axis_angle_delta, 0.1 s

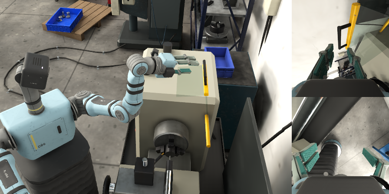R 553 -212 1126, 0 0 -100, 0 -100 0, 120. L 395 511 1635, 20 93 -32, -25 -26 -93, 40. Camera 993 -183 2286, -58 47 -67, 62 78 0

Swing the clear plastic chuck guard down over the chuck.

right position: 0.0 0.0 0.0
left position: 0.4 1.0 -0.3; rotation: -0.10 -0.03 0.99 0.1
